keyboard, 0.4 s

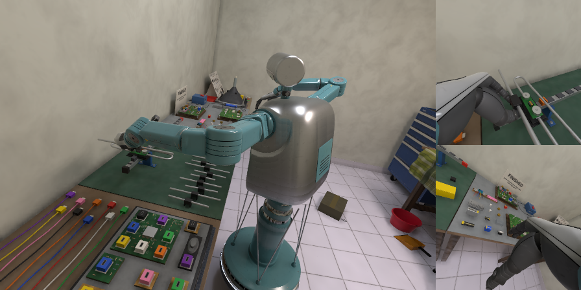R 371 411 1471, 0 100 0, -75 0 66, 96, tips 15 -12 123, 21 106 124, 4 106 125. L -274 443 785, 12 80 58, 98 -1 -20, 12, tips 16 -27 124, 15 -64 126, 7 -45 62. Base. Camera 1376, 6 44 90, 99 -14 0

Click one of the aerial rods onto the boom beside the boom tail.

L> a10 f37 s5 x12 thumb 0 -7 -3 index 2 8 -4
